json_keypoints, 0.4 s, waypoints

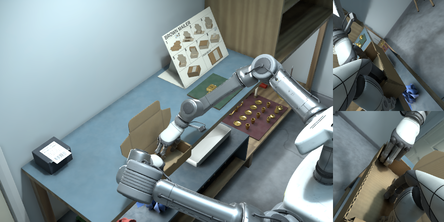R 697 -61 20, 19 -1 -98, 20 98 3, 38, tips 14 24 134, 26 78 135, 7 78 135, -11 43 71. L 655 93 24, 27 4 -96, 3 100 5, 6, tips 17 -40 132, 25 -63 134, 7 -62 133, -11 -47 59. Base. Camera -103 887 1289, 49 -59 -64, -78 -63 -2
{"right": {"points": [673.5, -59.7, 137.7, 690.8, -89.7, 19.2, 702.5, -33.3, 20.7], "thumb": [14.2, 24.1, 134.3], "index": [25.7, 77.9, 135.1], "middle": [6.5, 78.0, 135.2], "ring": [-10.8, 43.4, 71.2]}, "left": {"points": [623.2, 87.5, 139.8, 655.6, 105.8, 24.9, 654.8, 79.3, 23.5], "thumb": [17.0, -39.9, 132.2], "index": [25.4, -62.8, 133.6], "middle": [7.0, -62.3, 132.8], "ring": [-11.2, -46.6, 59.4]}, "base": [0.0, 0.0, 0.000]}

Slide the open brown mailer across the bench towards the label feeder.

{"right": {"points": [672.2, -59.2, 154.4, 687.8, -92.5, 36.5, 700.0, -35.3, 36.5], "thumb": [14.2, 23.1, 134.3], "index": [26.8, 77.5, 136.5], "middle": [7.3, 78.1, 134.8], "ring": [-10.8, 43.5, 71.0]}, "left": {"points": [625.4, 88.0, 132.6, 657.2, 105.9, 17.6, 656.4, 80.6, 16.2], "thumb": [17.2, -41.0, 131.8], "index": [25.6, -62.2, 133.2], "middle": [7.3, -61.9, 132.7], "ring": [-11.2, -46.3, 60.5]}}
